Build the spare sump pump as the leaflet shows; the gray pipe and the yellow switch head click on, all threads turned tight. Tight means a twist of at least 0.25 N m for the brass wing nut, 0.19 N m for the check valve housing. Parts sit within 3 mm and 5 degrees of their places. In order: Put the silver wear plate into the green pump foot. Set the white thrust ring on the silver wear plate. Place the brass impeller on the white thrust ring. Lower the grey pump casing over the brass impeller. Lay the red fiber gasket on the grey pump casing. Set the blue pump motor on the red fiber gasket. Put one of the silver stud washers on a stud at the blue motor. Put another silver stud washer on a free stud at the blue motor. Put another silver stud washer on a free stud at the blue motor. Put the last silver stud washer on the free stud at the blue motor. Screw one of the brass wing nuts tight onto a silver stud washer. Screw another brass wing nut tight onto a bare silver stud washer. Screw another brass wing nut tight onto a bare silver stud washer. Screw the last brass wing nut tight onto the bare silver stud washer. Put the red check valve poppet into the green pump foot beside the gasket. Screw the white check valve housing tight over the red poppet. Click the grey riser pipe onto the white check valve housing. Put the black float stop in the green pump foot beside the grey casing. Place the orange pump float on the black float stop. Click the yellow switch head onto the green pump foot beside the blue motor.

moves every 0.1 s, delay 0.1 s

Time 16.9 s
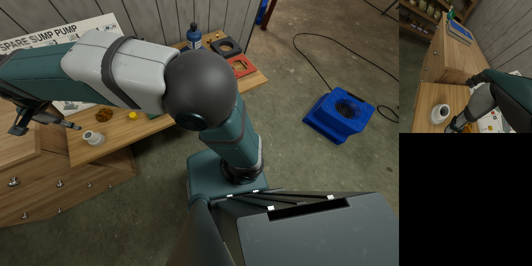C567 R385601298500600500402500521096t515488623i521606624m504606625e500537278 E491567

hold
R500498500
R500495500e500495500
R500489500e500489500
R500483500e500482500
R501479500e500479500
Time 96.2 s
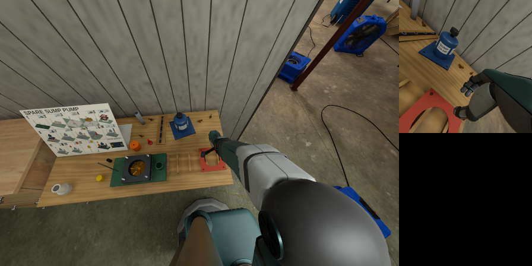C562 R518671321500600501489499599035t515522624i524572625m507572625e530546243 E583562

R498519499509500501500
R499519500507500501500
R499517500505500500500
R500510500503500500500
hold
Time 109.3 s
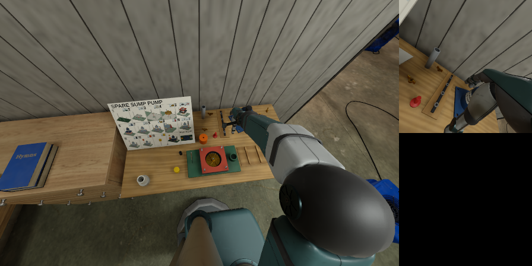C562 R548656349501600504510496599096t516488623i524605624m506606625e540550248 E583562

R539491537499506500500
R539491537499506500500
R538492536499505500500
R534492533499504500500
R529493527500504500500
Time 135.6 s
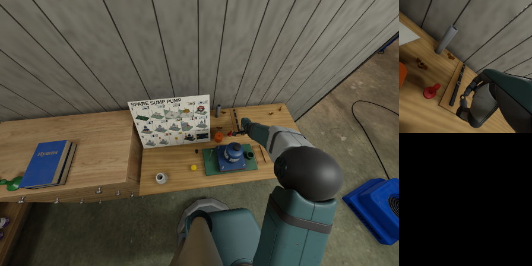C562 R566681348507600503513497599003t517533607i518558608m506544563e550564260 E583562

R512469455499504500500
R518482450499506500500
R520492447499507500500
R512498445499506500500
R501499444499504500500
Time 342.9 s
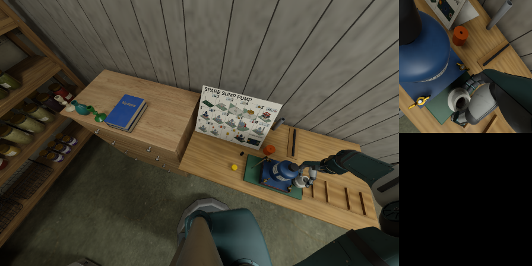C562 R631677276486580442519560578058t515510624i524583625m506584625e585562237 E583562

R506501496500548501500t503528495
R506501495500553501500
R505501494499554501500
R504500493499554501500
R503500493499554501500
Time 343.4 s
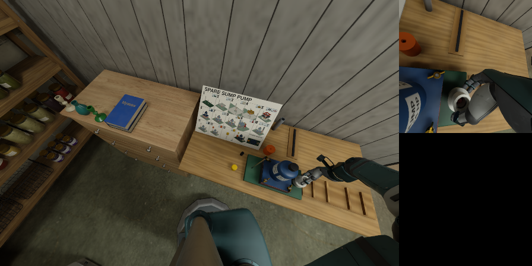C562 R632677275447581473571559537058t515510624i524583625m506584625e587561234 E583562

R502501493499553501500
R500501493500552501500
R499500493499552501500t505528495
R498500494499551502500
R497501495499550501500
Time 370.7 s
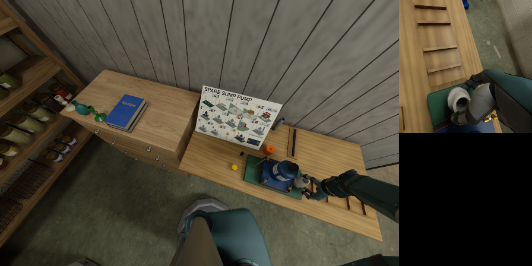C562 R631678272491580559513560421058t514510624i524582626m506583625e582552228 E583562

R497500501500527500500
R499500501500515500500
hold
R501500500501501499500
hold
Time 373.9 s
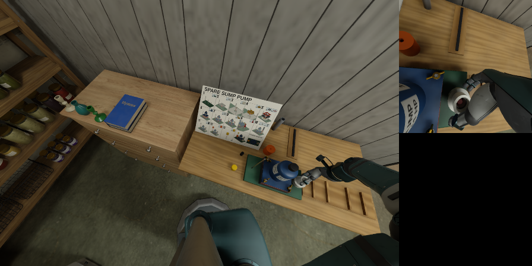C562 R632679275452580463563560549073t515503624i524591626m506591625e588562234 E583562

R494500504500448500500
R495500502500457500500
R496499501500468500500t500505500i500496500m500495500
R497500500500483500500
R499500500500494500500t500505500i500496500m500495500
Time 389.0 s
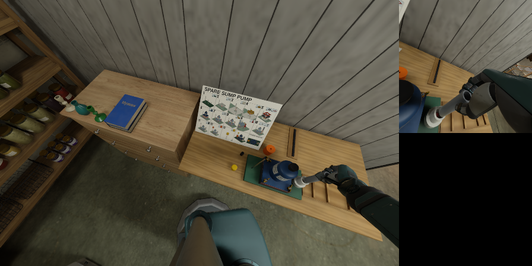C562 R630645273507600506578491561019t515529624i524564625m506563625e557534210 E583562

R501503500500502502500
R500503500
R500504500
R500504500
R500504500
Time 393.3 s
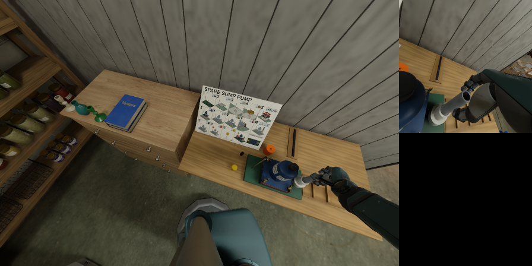C562 R630652273505600507580492560043t515518624i524576625m507576625e561536213 E583562

R499470499
R498471502500499500500i500495500m500495500
R495479508499496499500t501504499
R490490516498492498500t501516496i499492498m500492498
R485497524497488497500t501506499i500497499m500497499
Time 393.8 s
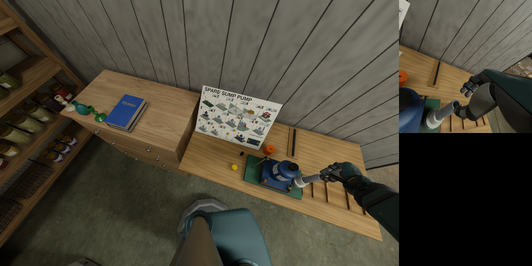C562 R629640275506600506578492563030t515525624i524570625m506570625e554533208 E583562

R481499529496485496500t501513497i499493499m500493498
R478500533496484495500t499492502i500504501m500503501
R476500534496483495500t499491502
R474501533496483495500
R471500530497483494500
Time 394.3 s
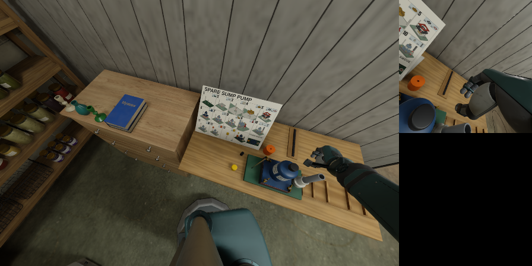C562 R619639290513599501557492582026t515527624i523569625m506568625e553534212 E583562

R468500526497483494500
R465500522497484494500
R463500518497484494500
R461500514497484494500
R459500510497483494500
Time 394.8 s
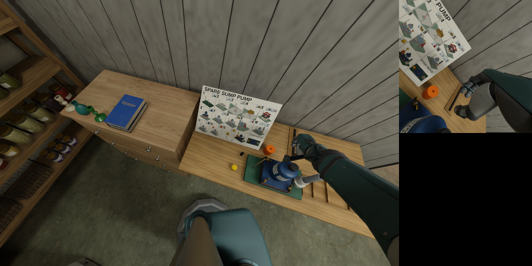C562 R603639301524597501530492595029t515525624i523569625m506569625e550534215 E583562

R458502507497483494500
R458503506498483494500
R458510507498484494500
R459517508498483494500
R462529510498484495500
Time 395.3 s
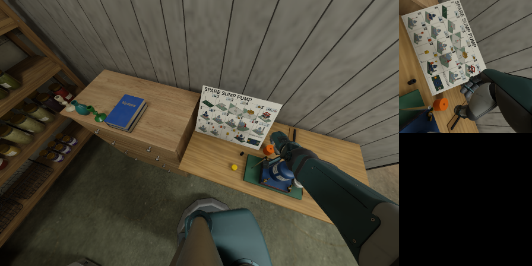C562 R583642305534594505499495600029t515525624i523569625m506569625e544532214 E583562

R467540511498486495500
R473548513499488496500
R478551513500490496500
R481551512500491496500
R482547511500492497500
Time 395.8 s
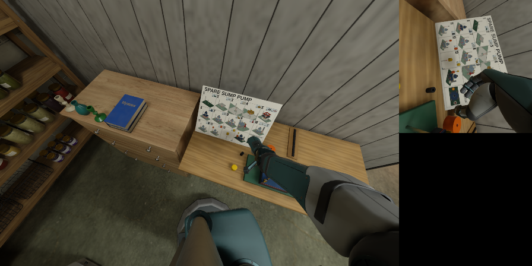C562 R570664311541591511477498597029t515525624i523569625m506569625e546539230 E583562

R485539510500493497500
R489528507500495498500
R493517504500497499500
hold
hold
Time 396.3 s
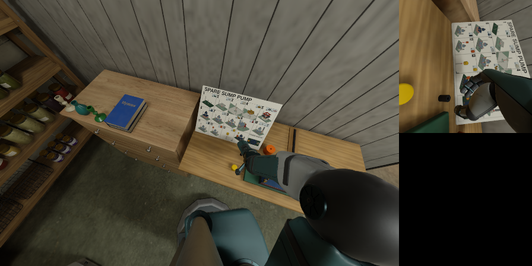C562 R564679315543589514468500595029t515525624i523569625m506569625e547550246 E583562

hold
hold
R499507500
R499514500
R499521500
R499524501
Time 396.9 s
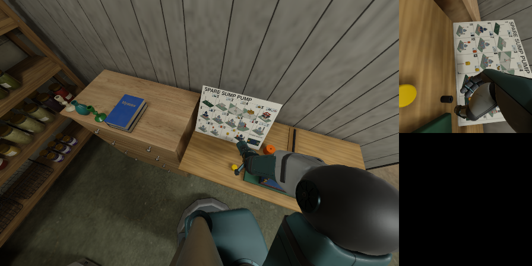C562 R564682315543589515468500595029t515525624i523569625m506569625e547552249 E583562

R499523500
R500518500
R500510500
hold
hold
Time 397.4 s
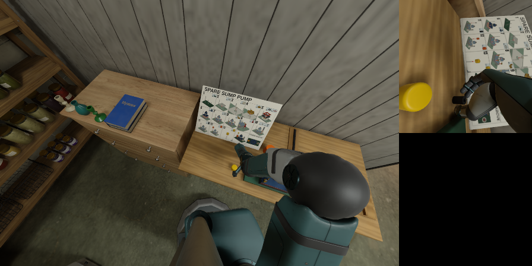C562 R564692315543589515468500595029t515525624i523569625m506569625e549559256 E583562

Rt500505500i500496500m500496500
hold
Rt500505500i500496500m500496500
Rt500504500i500496500m500496500
Rt500504500i500496500m500496500
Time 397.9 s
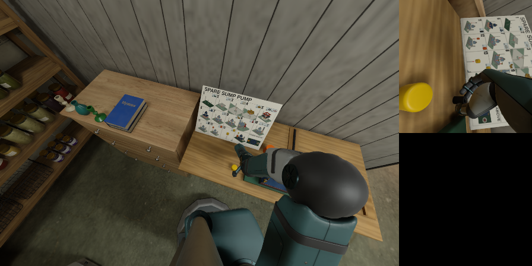C562 R564692315543589515468500595020t515530624i523565625m506565625e549559256 E583562

Ri500496500m500496500
Rt500504500i500496500m500496500
Rt500502500i500496500m500496500
Rt500501500i501500500m500500499
Rt501505498i500499499m500499499
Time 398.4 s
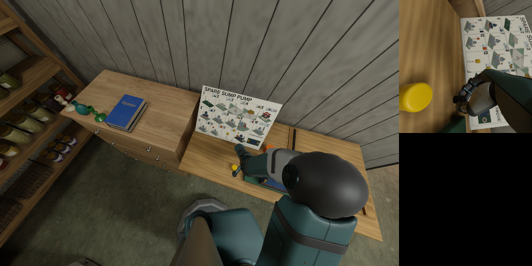C562 R564692315543589515468500595013t515532625i524560626m506560625e549559256 E583562

Rt501510497i499497499m500497499
Rt501510497i499496499m500495499
Ri499495498m500495498
Ri499494498
hold
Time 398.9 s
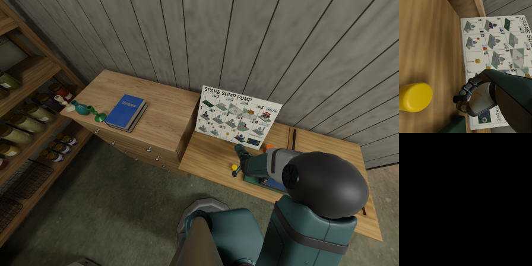C562 R564692315543589515468500595011t515534624i524561625m507560625e549559256 E583562

Rt501509497
hold
R500499499
R500493499
R500484499
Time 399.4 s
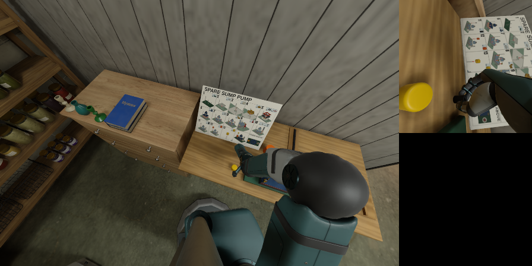C562 R564692315543589515468500595011t516534624i524561625m507559625e549559256 E583562

R501471497
R502460495
R503452493500501500500
R504449492
R505447493500502500500
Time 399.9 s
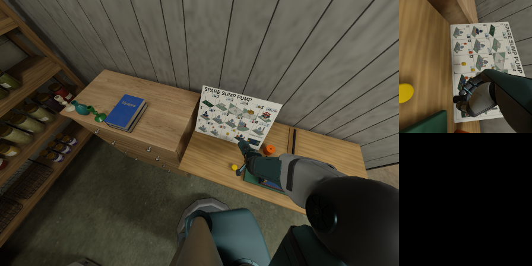C562 R564673313543589515468500595011t516534624i524561625m507559625e546547244 E583562

R505446493
R504446492
R504447492499501500500
R505449491499502500500
R507455488500503500500
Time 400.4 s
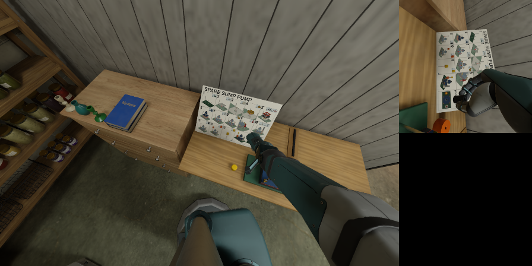C562 R566646309543589513470500596011t516534624i524561625m507559625e542534219 E583562

R509467482500503500500
R511481478500504500500t500506499i500496499m500497499
R510492481500504500500
R509498485500503500500
R509503484499503500500t500507498i499497499
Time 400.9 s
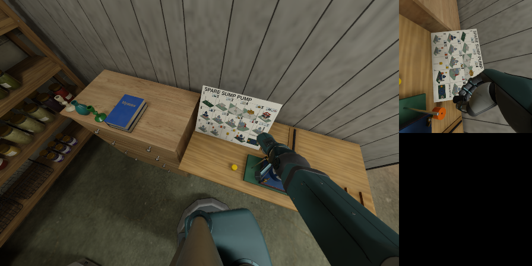C562 R570634300544589511476499597011t515533624i524560625m507559625e538530202 E583562

R510507480499504500500
R509511484500504500500
R505514491
R503511497
hold
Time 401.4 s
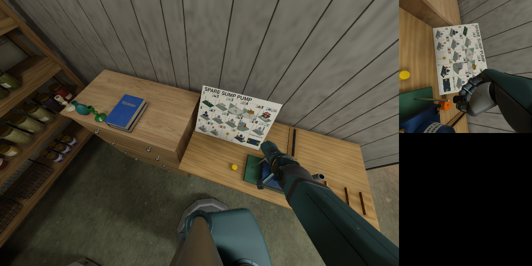C562 R574638293544589509481500598011t515534624i524561625m507560625e538530200 E583562

hold
hold
R500501500500501501500
R500502499500502502500
R500503498500503502500
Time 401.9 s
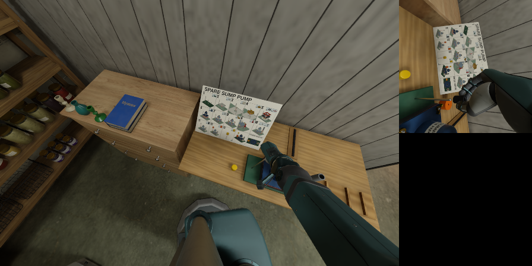C562 R574639293543590508482500598011t515534624i524561625m507560625e538530201 E583562

R500503498500502502500
R500503499
R500504500500501501500
R500504500
R500504500500500500500
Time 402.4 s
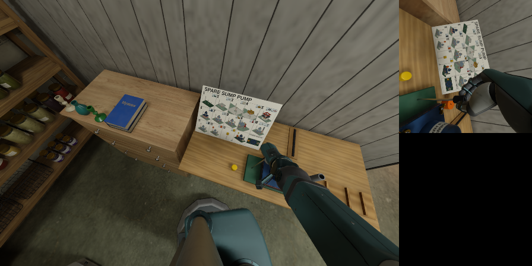C562 R574641293541591507485499599011t515534624i524561625m507560625e538530202 E583562

R500504500
R500504500
R500504500
R500505500
R500511500
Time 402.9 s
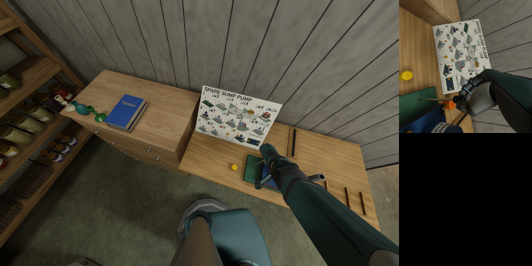C562 R574643293541591507485499599011t515534624i524561625m507560625e539530204 E583562

R500519500
R500529500
R500536500
R500539500
R500541499
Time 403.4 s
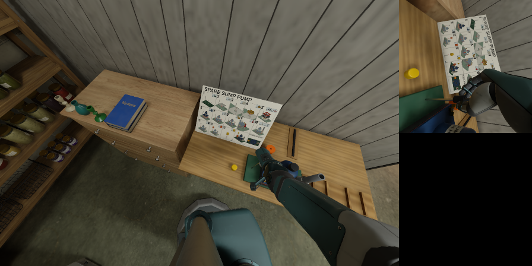C562 R574656293541591507485499599011t515534624i524561625m507560625e543533214 E583562

R500541499
R500541500
R500540500
R499538500
R499532500
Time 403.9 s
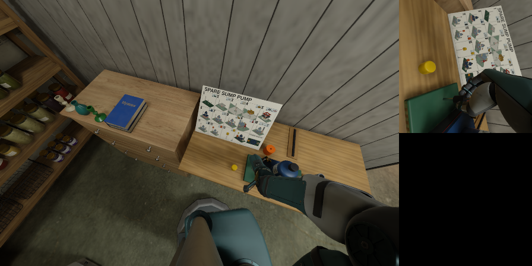C562 R574677292541591507485500599011t515534624i524561625m507560625e551542235 E583562

R500524500
R500513499
hold
hold
hold
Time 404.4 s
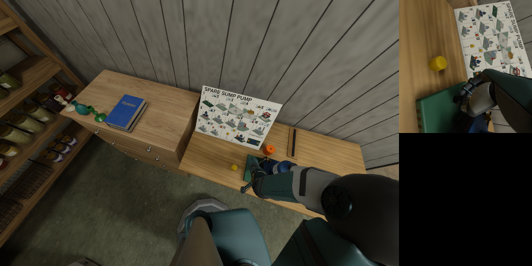C562 R574686292542591507485499599011t515534624i524561625m507560625e554550245 E583562

Rt500504499i500498499m500498499
Rt500501500i500499500m500499500
Rt500498500i500502500m500502500
Rt500496500i500504500m500504500
Rt500492500i500509500m500509500
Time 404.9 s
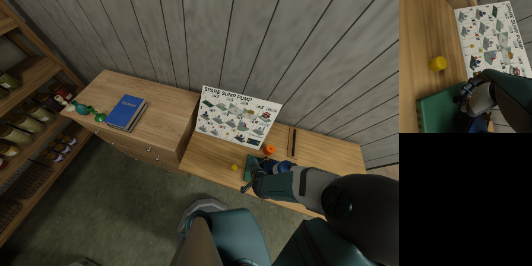C562 R574686292542591507485499599014t515532624i524562625m507561625e554550245 E583562

Rt500492500i500507500
Rt500495500i500504500
hold
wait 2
R498496500
R495489499500499500500
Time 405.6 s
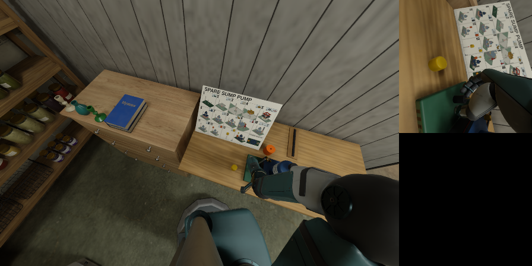C562 R574686292542591507485499599030t515524624i524569625m507569625e554550245 E583562

R493478499500498500500t500490500i500511500m499510500
R493465498t500482500i500518500m499518500
R496454499500499500500
R498446499
R500442500
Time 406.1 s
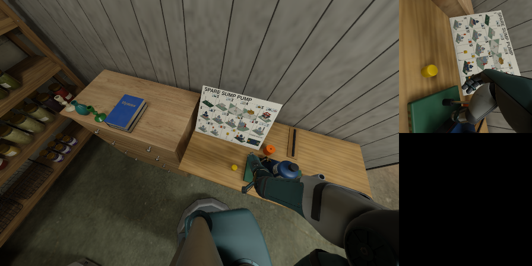C562 R571672292541591508482499598060t515510625i524585625m506585625e549540232 E583562

R500441501
R505445504
R513451512500502500500
R519463517500503500500
R521478519
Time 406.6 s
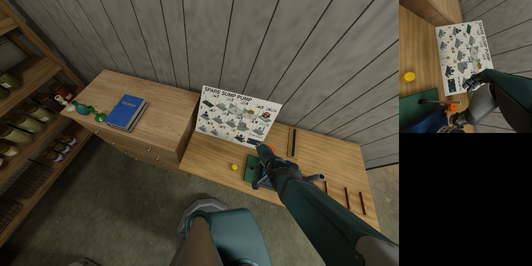C562 R573644294542591508483499599066t515506624i524587625m506587625e540531206 E583562

R519489517500502499500
R517495515
R518496518500502499500
R523496527500502499500
R527496536500502499500
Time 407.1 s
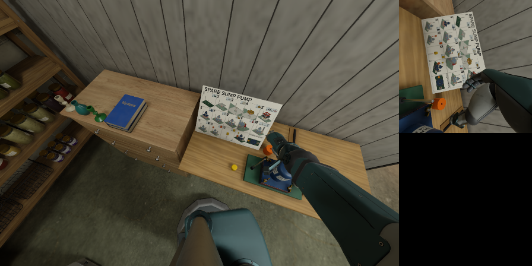C562 R583637303543590506487500599066t515506624i524587625m506587625e542531209 E583562

R528497542
R523498539
R516499530501501500500
R509500518
R504500508
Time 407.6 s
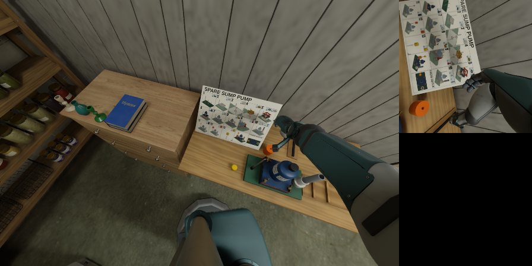C562 R595636322543590504489500599066t515506624i524587625m506587625e549537224 E583562

hold
hold
hold
B500500498
B500500488
B500500472
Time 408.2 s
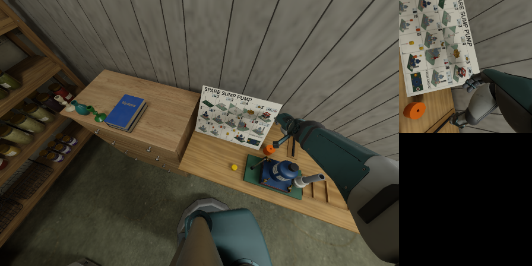C562 R596636324543590505490500599066t515506624i524587625m506587625e550538226 E583562

R501500499 B500500455
B500500443
R501500499 B500500433
B500500427
B500500424
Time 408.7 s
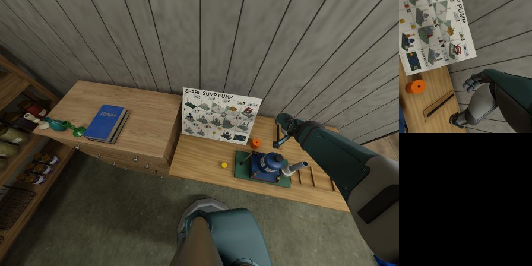C562 R596636324543590505490500599066t515506624i524587625m506587625e550537226 E583562

B500500425
B500500430
B500500438
B500500449
B500500463
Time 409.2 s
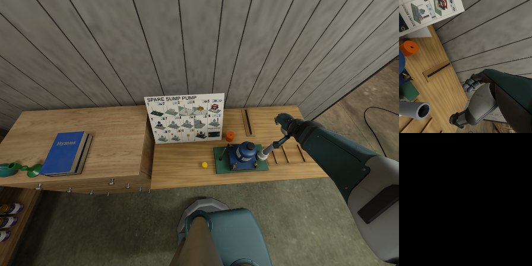C562 R596636324543590505490500599066t515506624i524587625m506587625e550538226 E583562

B500500479
R499499500 B498500493
B491500500
R499500500 B480500502
B468500501
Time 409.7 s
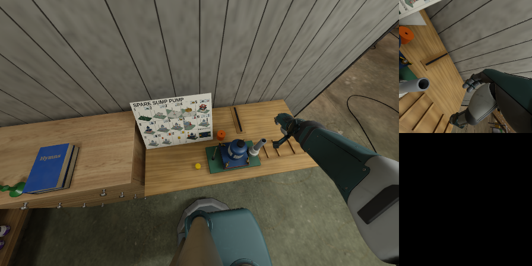C562 R595636324543590505490500599066t515506624i524587625m506587625e549537226 E583562

B458500501
B449500501
B441500501
R499499500 B435500500
B431500500
